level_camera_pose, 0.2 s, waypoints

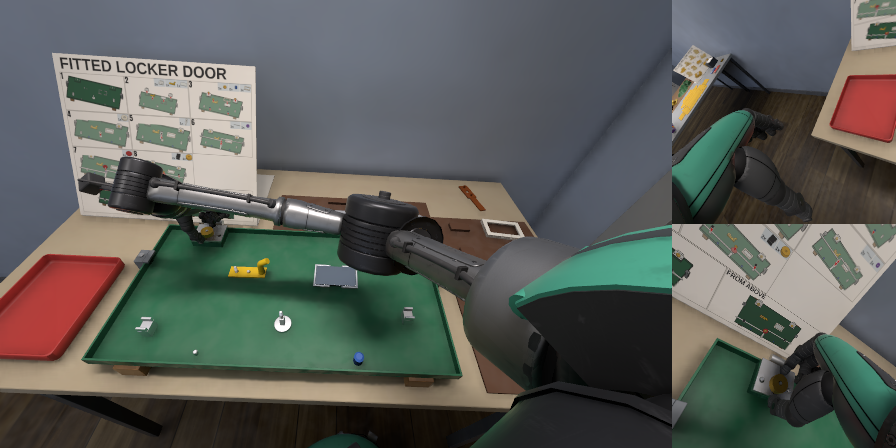R -254 432 404, 0 100 0, 17 0 99, 18, tips 15 24 124, 15 70 125, 7 44 71, -10 40 63, -22 40 57. L -522 237 26, 0 100 1, 76 1 -65, 96, tips 15 12 123, 21 -106 124, 4 -106 125, -13 -107 122, -28 -104 102. Base. Head -30 40. Camera 497, 4 70 71, 100 -5 0
R436608351500600500517500599018t500500500i500500500m500500500r500500500l500500500 L369559257500600501576501435096t500500500i500500500m500500500r500500500l500500500 B500500500 E500500

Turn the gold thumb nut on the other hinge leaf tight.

R437608351500600500502500600019t499501500m500500501r500500502l500500502
